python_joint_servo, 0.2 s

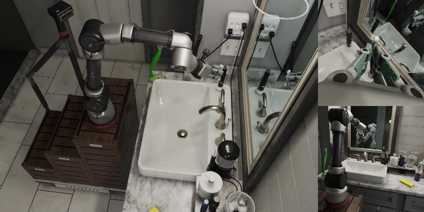R joints -1 3 95 34 39 -55, 868 -37 1263, 68 37 -63, 57 -81 14, 8. Camera 729 -978 2226, -9 60 -80, 99 13 -1
arm.servo_j([-0.024, 0.059, 1.652, 0.585, 0.688, -0.969])
arm.gripper.move(0.008)

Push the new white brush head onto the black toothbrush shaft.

arm.servo_j([-0.035, 0.130, 1.592, 0.805, 0.671, -1.081])
arm.gripper.move(0.000)
